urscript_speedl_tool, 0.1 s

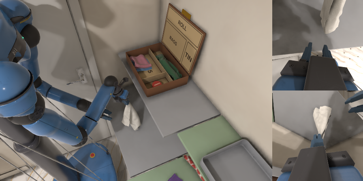R -110 931 711, 28 95 11, -89 22 40, 2. L -250 1112 733, 66 75 8, 12 0 -99, 39. Base. Camera 1196, -4 75 65, 100 5 0

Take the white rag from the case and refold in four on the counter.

speedl(in_tool([0.000, 0.000, 0.000, 0.00, 0.00, 0.00]), a=5) # right
rq_move(255) # right
speedl(in_tool([0.013, -0.010, 0.043, 0.07, 0.08, -0.05]), a=5) # left
rq_move(150) # left
set_base([0.000, 0.000, 0.00])
